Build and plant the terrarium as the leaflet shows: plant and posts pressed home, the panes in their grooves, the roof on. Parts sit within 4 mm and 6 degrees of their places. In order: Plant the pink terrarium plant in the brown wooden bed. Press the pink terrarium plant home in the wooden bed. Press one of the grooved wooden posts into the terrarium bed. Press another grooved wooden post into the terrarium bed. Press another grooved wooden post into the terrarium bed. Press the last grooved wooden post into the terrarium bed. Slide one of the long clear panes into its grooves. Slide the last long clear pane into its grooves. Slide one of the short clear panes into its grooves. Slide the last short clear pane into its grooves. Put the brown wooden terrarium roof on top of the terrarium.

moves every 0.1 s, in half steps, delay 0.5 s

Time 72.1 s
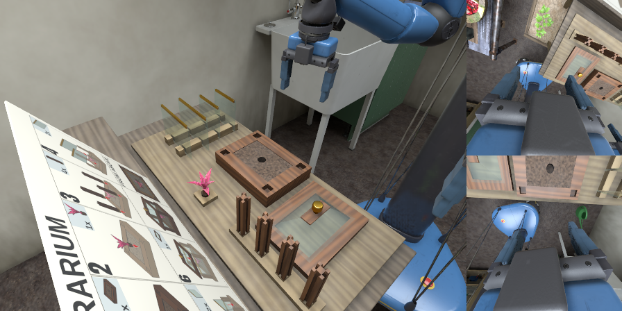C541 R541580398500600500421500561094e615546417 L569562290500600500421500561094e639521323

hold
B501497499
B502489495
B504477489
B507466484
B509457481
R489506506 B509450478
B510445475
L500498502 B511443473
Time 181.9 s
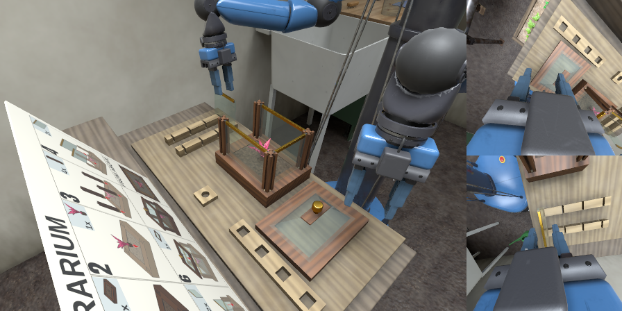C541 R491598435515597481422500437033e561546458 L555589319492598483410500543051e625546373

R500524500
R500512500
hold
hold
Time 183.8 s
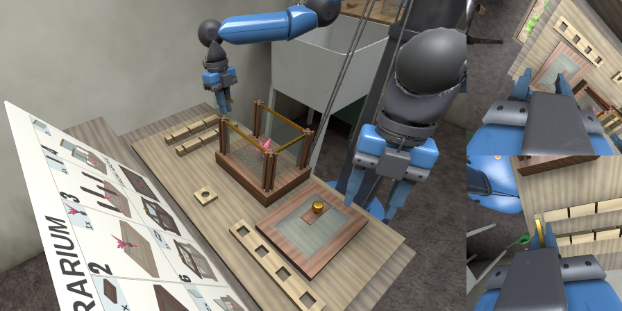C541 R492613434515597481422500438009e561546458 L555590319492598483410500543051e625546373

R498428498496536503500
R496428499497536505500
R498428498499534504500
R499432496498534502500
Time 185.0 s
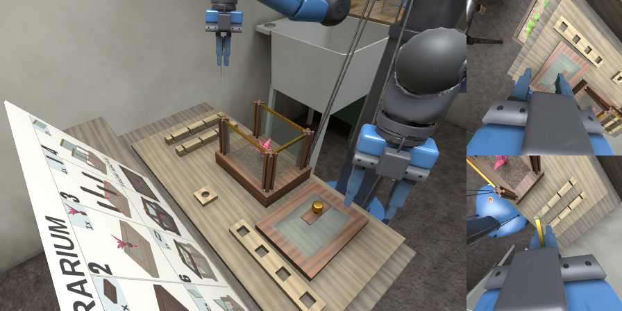C541 R491574431494597475400493495009e568546460 L555589319492598483410500543051e625546373

R518498454497536494500
R515498452497536496500
R515500452500536498500
R516500454500536500500
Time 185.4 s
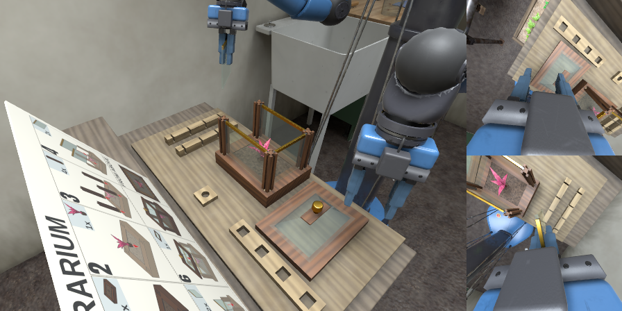C541 R494571423491597476402496522009e568546461 L555589319492598483410500543051e625546373

R516500454498536500500
R515500459498536500500
R512502465500532500500
R509506472500524500500
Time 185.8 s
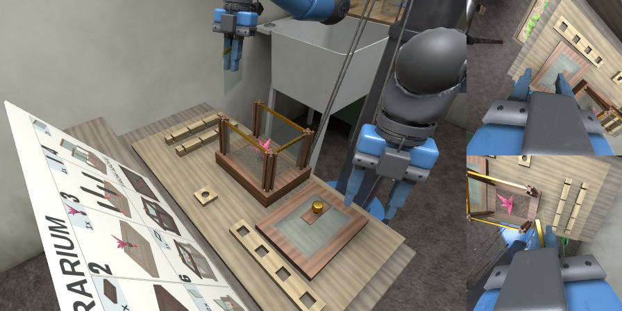C541 R497571413488597478412500548009e568546462 L555589319492598483410500543051e625546373

R506512480500514498500
R504516489
R503518493498502500500
R504512497
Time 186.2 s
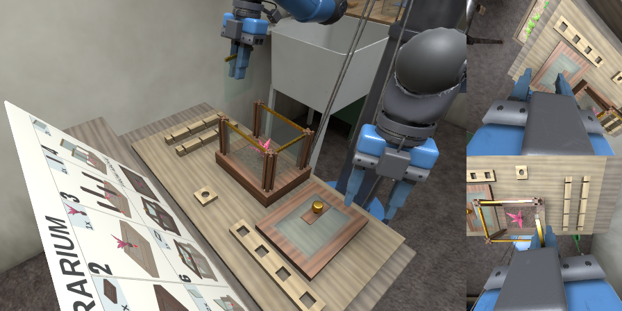C541 R501571403482597482429500570009e566546463 L555590319492598483410500543051e625546373

R502504500
hold
hold
hold
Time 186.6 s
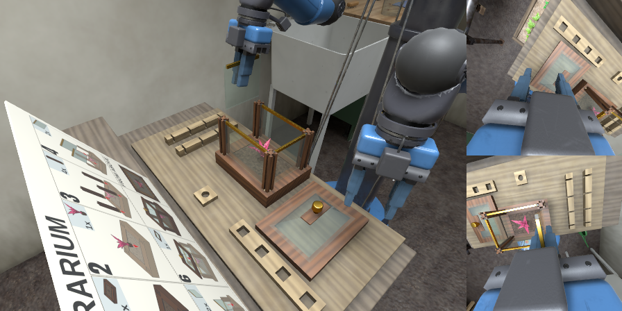C541 R502574398481597484438500578009e565546462 L555590319492598483410500543051e625546373

R498502498
R495504497502500500500
R495504497
R498506498
R498508498500498500500
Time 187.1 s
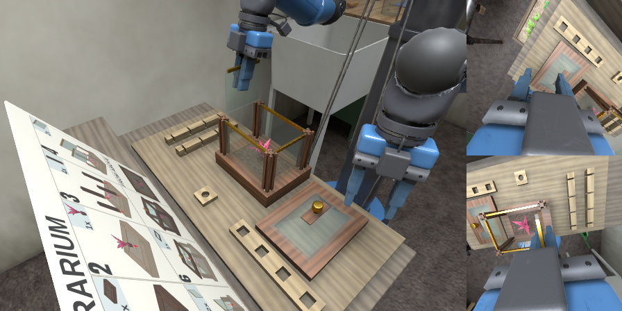C541 R502576398481597484438500578009e565546462 L555590319492598483410500543051e625546373

R500508500
R500508500
R500508500
R500508500
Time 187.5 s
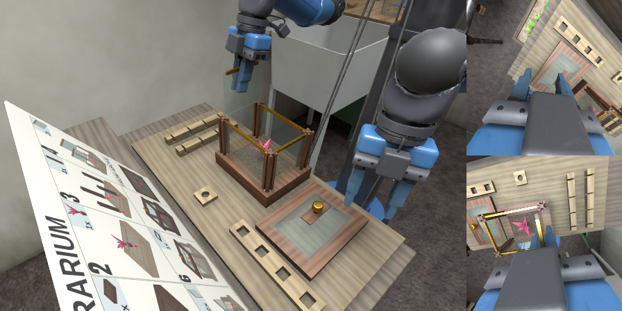C541 R502577397481597485438500578009e564546462 L555590319492598483410500543051e625546373

R500508500
hold
hold
hold
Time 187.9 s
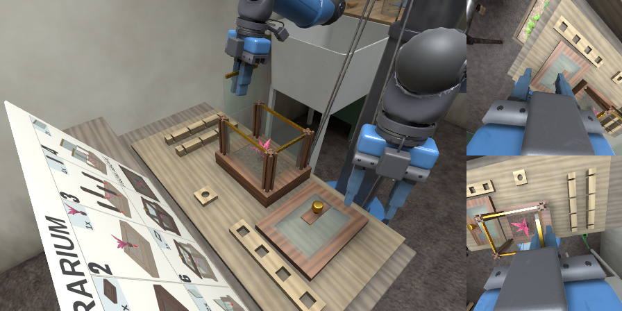C541 R501579397481597485437500578009e564546462 L555589319492598483410500543051e625546373

R500512502
R500526502
R502540500
R500550500
R500558500
